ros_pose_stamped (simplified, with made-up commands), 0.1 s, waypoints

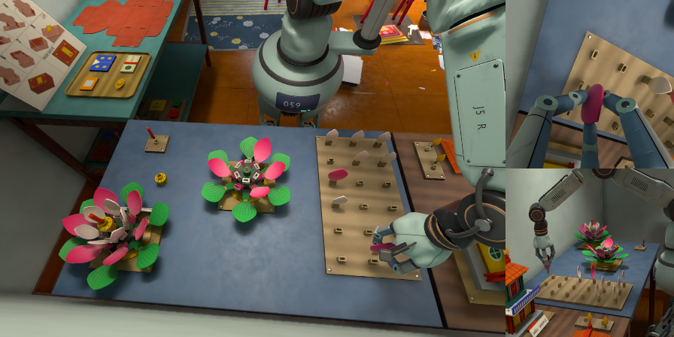R 557 171 115, -1 -14 -99, -100 8 0, 1, tips 0 -12 146, 6 4 146, -5 4 146. Base. Camera 687 -100 652, -50 -5 -86, -7 100 -1
pose: {position: {x: 0.5574, y: 0.1707, z: 0.1146}, orientation: {x: 0.677, y: -0.732, z: 0.047, w: 0.053}}
gripper: {position: 0.0010}
thumb: {thumb_x: 0.0000, thumb_y: -0.0119, thumb_z: 0.1462}
index: {index_x: 0.0060, index_y: 0.0039, index_z: 0.1460}
middle: {middle_x: -0.0052, middle_y: 0.0038, middle_z: 0.1462}
base: {forward: 0.0000, left: 0.0000, turn_left: 0.000}

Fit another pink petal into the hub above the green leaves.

pose: {position: {x: 0.5376, y: 0.1383, z: 0.1394}, orientation: {x: 0.599, y: -0.800, z: 0.002, w: 0.041}}
gripper: {position: 0.0000}
thumb: {thumb_x: 0.0000, thumb_y: -0.0028, thumb_z: 0.1419}
index: {index_x: -0.0041, index_y: -0.0025, index_z: 0.1394}
middle: {middle_x: 0.0050, middle_y: -0.0025, middle_z: 0.1397}
base: {forward: -0.0003, left: -0.0002, turn_left: 0.001}
